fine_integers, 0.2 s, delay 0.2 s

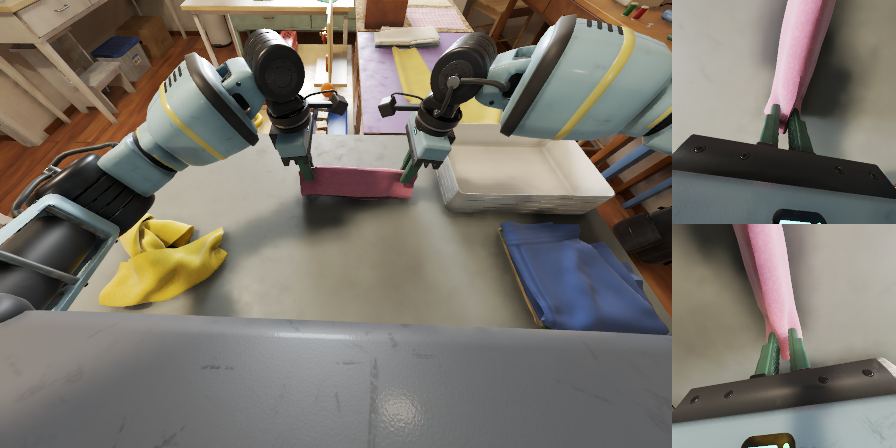R 550 -137 65, 0 12 -99, 100 1 0, 13. L 548 75 66, 0 -13 -99, -100 -1 0, 12. Base. Camera 201 2 430, 51 2 -86, 4 -100 0
54962,-13713,6539,-21522,-21709,-1242,1338,54822,7460,6631,21677,-21403,1437,1250,0,0,0

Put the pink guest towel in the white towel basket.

55587,-14550,11764,-21379,-21850,-1131,700,55237,6690,11686,21774,-21304,1454,645,-5,-4,-1
